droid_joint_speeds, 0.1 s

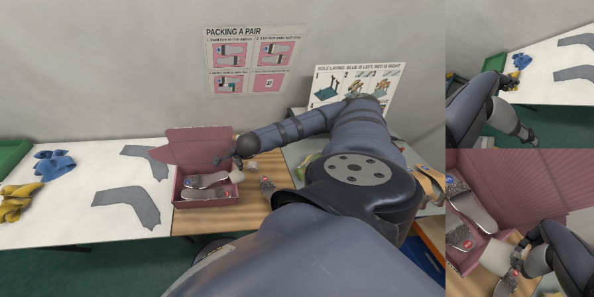R joints 60 72 -91 140 38 -85 84, 337 -281 217, -27 -10 -96, 94 -23 -25, 3, tips 15 33 124, 16 57 125, 7 45 63, -10 42 56, -22 42 51. L joints -10 75 45 122 80 -93 21, 404 439 482, 0 0 -100, -100 0 0, 96, tips 15 12 123, 21 -106 124, 4 -106 125, -13 -107 122, -28 -104 102. Torso joints 861. Base. Head -34 53. Camera 112 -43 765, 50 -34 -80, -56 -83 0

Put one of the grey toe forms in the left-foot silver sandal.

[0.02, -1.29, 0.02, -0.61, -0.08, -1.15, 0.58, 1.00, 0.000, 0.000, 0.000, 0.000, 0.000, 0.000, 0.000, 0.000, 0.000, 0.000, 0.000, 0.000, 0.000, 0.000, 0.000, 0.00, 0.01, -0.01, 0.00, 0.00, 0.01, 0.01, 0.00, 0.000, 0.000, 0.000, 0.000, 0.000, 0.000, 0.000, 0.000, 0.000, 0.000, 0.000, 0.000, 0.000, 0.000, 0.000, 0.000, 0.000, 0.000, 0.00, 0.00, 0.00]
